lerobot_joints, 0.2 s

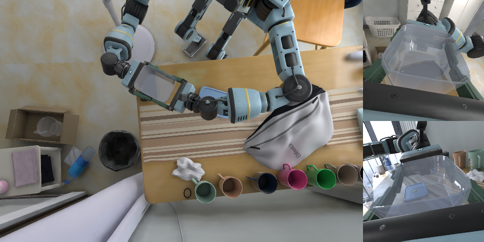R joints 83 -1 -25 67 107 -78 111, 580 87 892, -22 97 5, 98 22 0, 110. L joints 125 55 -98 101 -22 33 -77, 573 116 892, 19 -94 -30, -98 -20 0, 103. Torso joints 265. Camera 732 340 1861, -11 -8 -99, -63 78 0
{"right_j1.pos": 83.4, "right_j2.pos": -1.4, "right_j3.pos": -24.6, "right_j4.pos": 66.7, "right_j5.pos": 106.7, "right_j6.pos": -77.5, "right_j7.pos": 110.9, "right_grip.pos": 100, "left_j1.pos": 125.3, "left_j2.pos": 55.5, "left_j3.pos": -97.5, "left_j4.pos": 101.3, "left_j5.pos": -21.8, "left_j6.pos": 33.1, "left_j7.pos": -77.4, "left_grip.pos": 93, "t1.pos": 265.0}

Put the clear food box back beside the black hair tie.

{"right_j1.pos": 83.4, "right_j2.pos": -1.0, "right_j3.pos": -24.2, "right_j4.pos": 66.6, "right_j5.pos": 107.0, "right_j6.pos": -78.0, "right_j7.pos": 110.8, "right_grip.pos": 100, "left_j1.pos": 125.3, "left_j2.pos": 55.4, "left_j3.pos": -97.5, "left_j4.pos": 101.3, "left_j5.pos": -21.8, "left_j6.pos": 33.1, "left_j7.pos": -77.4, "left_grip.pos": 84, "t1.pos": 265.0}
